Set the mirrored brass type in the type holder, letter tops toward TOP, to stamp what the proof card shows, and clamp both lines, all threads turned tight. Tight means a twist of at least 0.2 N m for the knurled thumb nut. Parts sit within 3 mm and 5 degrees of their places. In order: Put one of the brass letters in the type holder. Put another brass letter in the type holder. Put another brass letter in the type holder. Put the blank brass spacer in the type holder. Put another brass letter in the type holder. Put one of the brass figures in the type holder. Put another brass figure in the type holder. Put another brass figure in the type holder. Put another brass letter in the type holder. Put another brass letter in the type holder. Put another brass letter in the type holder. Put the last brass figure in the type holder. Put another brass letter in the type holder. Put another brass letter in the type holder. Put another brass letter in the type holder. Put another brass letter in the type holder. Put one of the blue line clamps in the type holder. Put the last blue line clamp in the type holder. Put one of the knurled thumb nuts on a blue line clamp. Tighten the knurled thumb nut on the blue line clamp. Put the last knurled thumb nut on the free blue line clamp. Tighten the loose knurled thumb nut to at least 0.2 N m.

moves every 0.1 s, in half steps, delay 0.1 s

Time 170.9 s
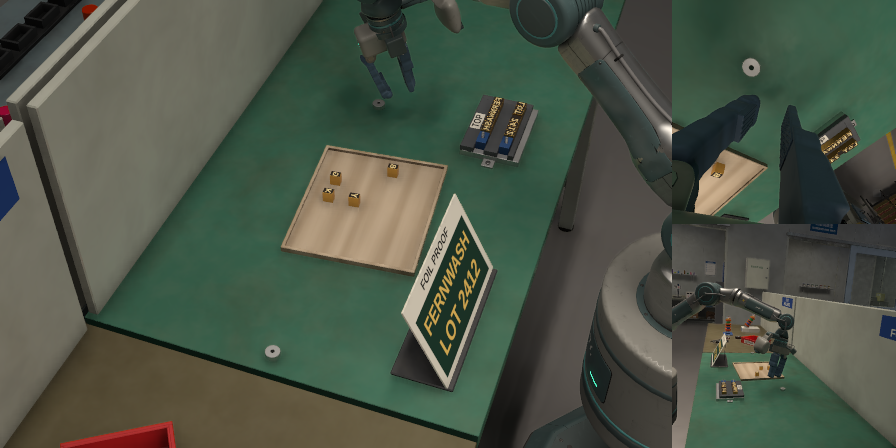C544 R525788639525597506592474529030e576704572

R461548531502466506500
R479540516501476504500
R493524506501486504500
hold
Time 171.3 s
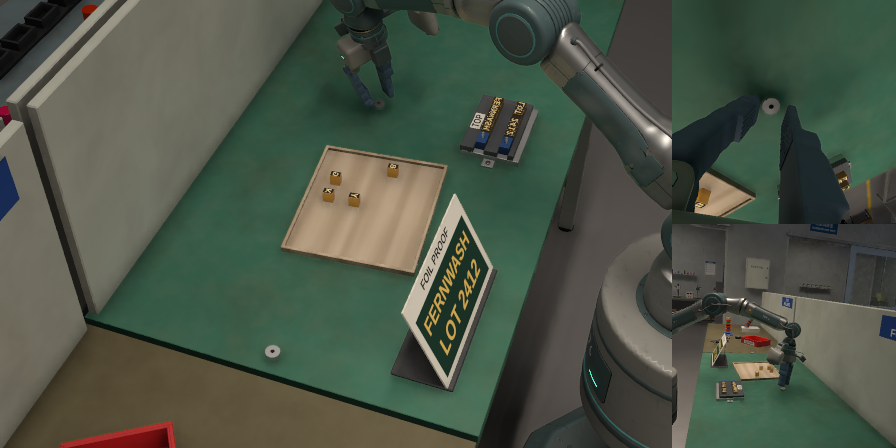C544 R519796644521597510586476546030e573711575

hold
hold
R504506499
R507514502
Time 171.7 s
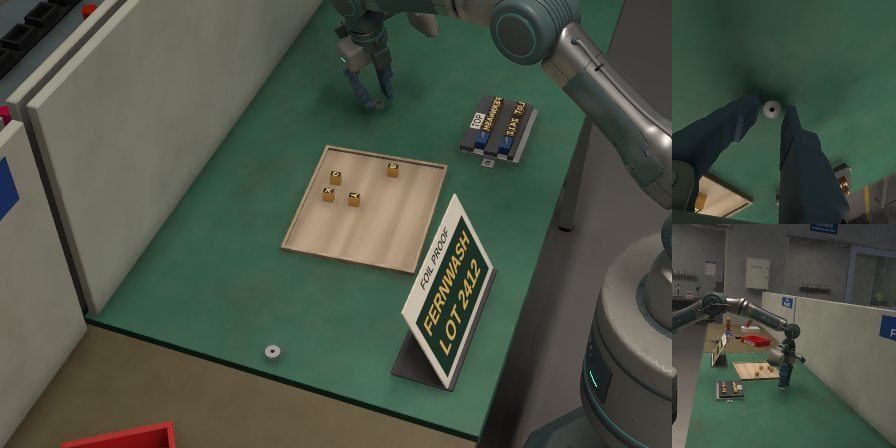C544 R519798644521597511586477546030e573711575

R509518502
R504516499
R499510496
R497506495
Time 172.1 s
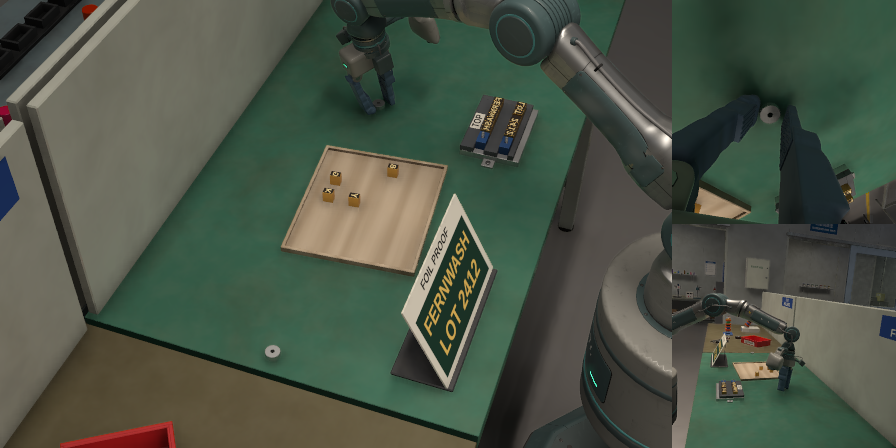C544 R519801645521597511586477546030e573712575

R497502495
hold
hold
R501500498500500500489
hold
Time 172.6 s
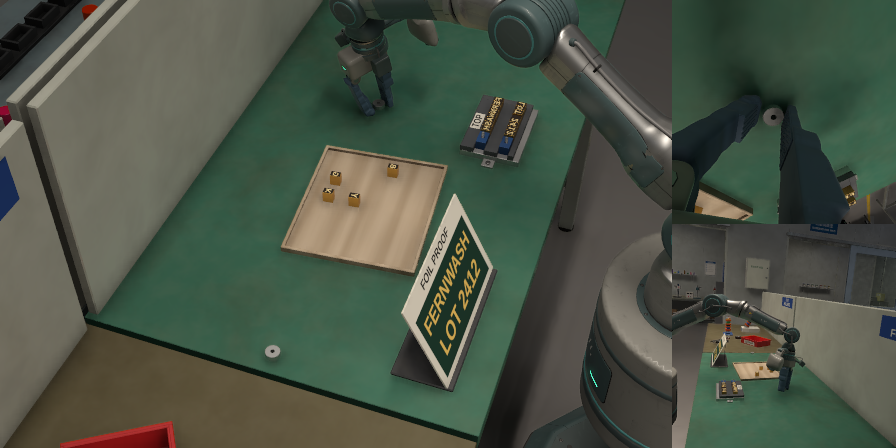C544 R519801644520597511586477546029e573712575

hold
hold
hold
hold
R501498498500500500492
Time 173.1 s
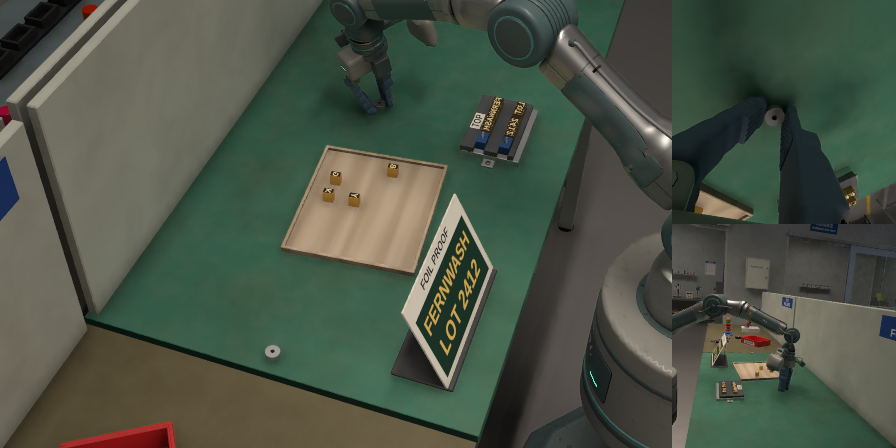C544 R519802644521597511586477546023e572712575

hold
hold
R501488498
R503476497
R505456497500498500500
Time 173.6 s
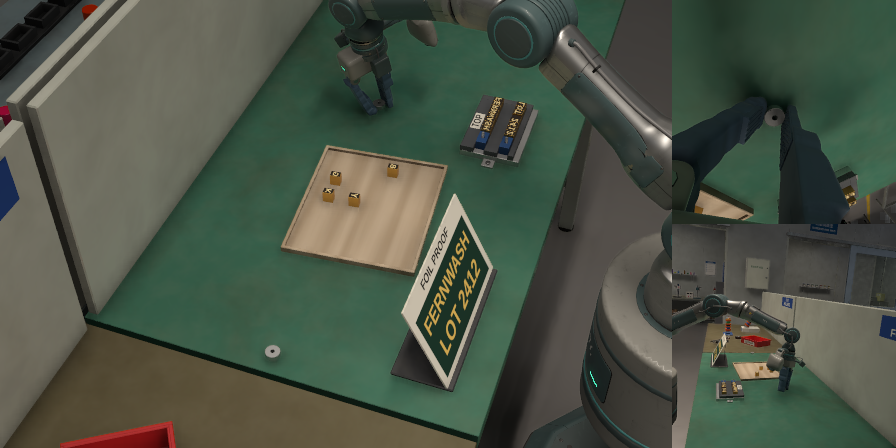C544 R519801644521597511586477546023e573712575

R514444490
R535440476500498500500
R559448457500496500500
R580464443500496500500
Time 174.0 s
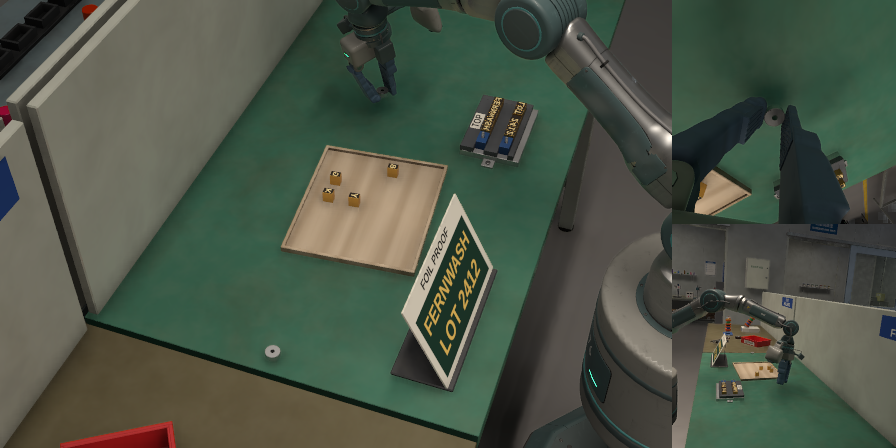C544 R524791641520597511585477547023e579700570

R592480434500496500500
R597490430499496498500
R597494430499494498500
R597496430
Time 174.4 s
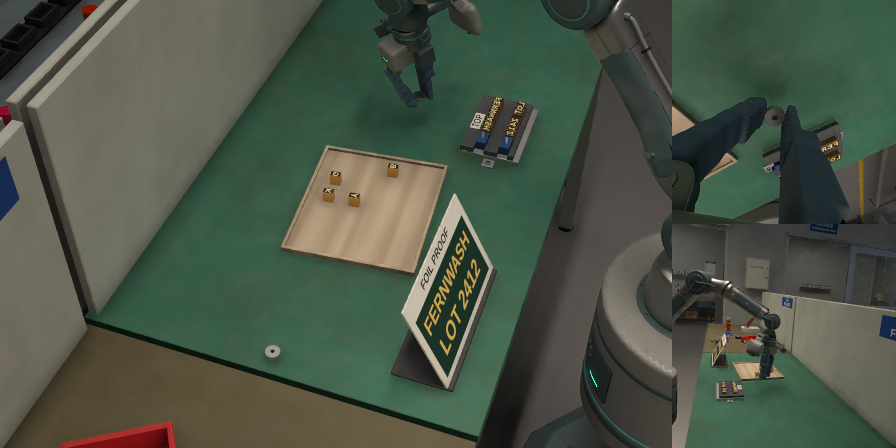C544 R545787626520597513583476551023e592682559

R596498433498496501500
R583502440498496501500
R568506453499496498500
R545510467
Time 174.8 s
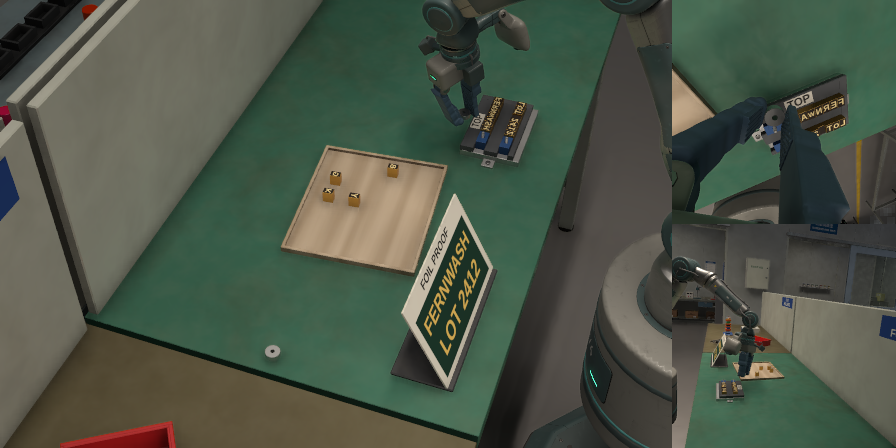C544 R560788615519597513582477553023e604673549

R528510480499498498500
R514506490
hold
hold
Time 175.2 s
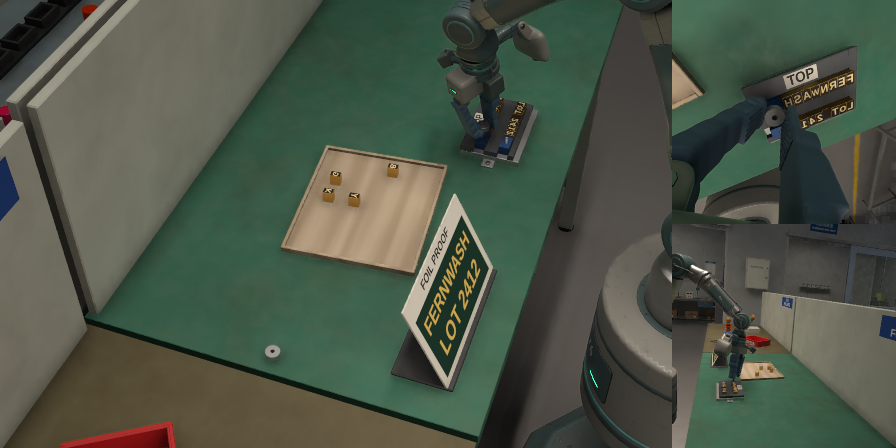C544 R565790612520597513581476554023e605672548

hold
R501500498
R501504498
R500508500
R500510500
